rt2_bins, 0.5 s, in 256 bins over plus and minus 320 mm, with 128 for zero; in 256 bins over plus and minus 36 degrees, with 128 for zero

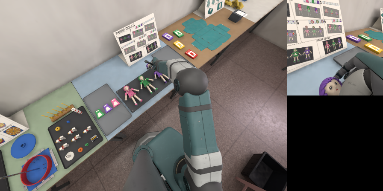R 367 663 904, -25 44 -87, 88 48 -1, 26, tips 15 19 124, 15 75 125, 7 45 63. Base. Head 53 66. Camera -23 221 1601, 24 33 -91, 80 -60 0

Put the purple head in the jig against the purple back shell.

0 128 128 128 128 128 128 227 128 128 128 128 128 128 128 128 128 144 128 129 128 128
